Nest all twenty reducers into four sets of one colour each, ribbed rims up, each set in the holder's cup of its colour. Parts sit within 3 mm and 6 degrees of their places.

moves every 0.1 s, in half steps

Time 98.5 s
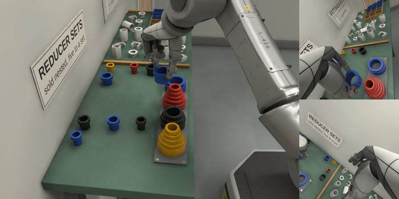C537 R520536447500600500400500501104t509490633i525612635m507613635r489613631e559504531 L507585398500600500556500417025t514478634i517422635m507451567r489453560e567577316

L549520591t502474493
L544536579t502474493
L530544551t502474493
L515542524t502474493
L507526507t502477495i502521495
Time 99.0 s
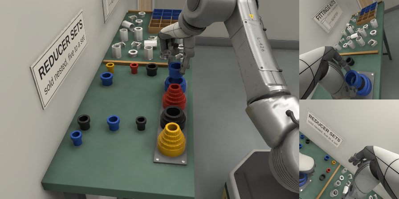C537 R520536447500600500400500501104t509490633i525612635m507613635r489613631e559504531 L516594415500600500556500417025t514478634i517422635m507451567r489453560e564585324

Lt501485497i501514497
L502500500t501488498i501511498
Lt501488498i501511498
Lt501488498
Lt501485497i501514497
Lt502482496i502517496
L502498500t502480496i502519496
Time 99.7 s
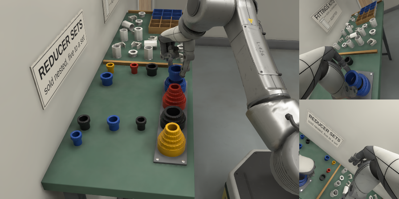C537 R520536447500600500400500501104t509490633i525612635m507613635r489613631e559504531 L516595415500600500556500417025t514478634i517421635m507451567r489453560e564585324

Lt502477495i503522495
Lt502475494i503524494
L502498500t502474493i503525493
Lt501482496i501518496
L502502500500504500500t501489498i501511498
